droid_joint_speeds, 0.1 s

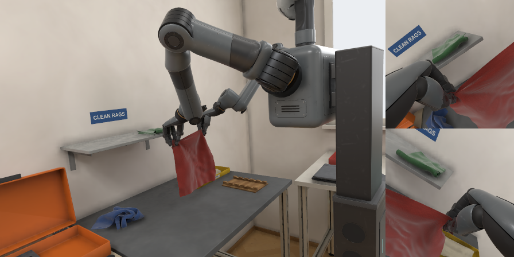R joints 107 56 -125 122 23 -46 127, 576 -30 308, 19 16 -97, 98 7 20, 0, tips 16 41 124, 24 51 125, 6 53 127, -13 48 121. L joints -64 142 40 126 21 -40 124, 551 177 301, 20 -8 -98, -98 -7 -19, 0, tips 16 -40 124, 24 -51 125, 6 -48 125, -13 -48 121. Torso joints 795. Base. Camera -297 927 502, 69 -71 -13, -72 -69 -8

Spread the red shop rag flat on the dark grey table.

[0.01, -0.26, 0.10, 0.12, -0.04, -0.44, 0.21, 1.00, 0.000, 0.000, 0.000, 0.000, 0.000, 0.000, 0.000, 0.000, 0.000, 0.000, 0.000, 0.000, 0.31, -0.28, -0.51, 0.21, -0.57, 0.07, 0.31, 1.00, 0.000, 0.000, 0.000, 0.000, 0.000, 0.000, 0.000, 0.000, 0.000, 0.000, 0.000, 0.000, -0.012, 0.000, 0.000, 0.00]
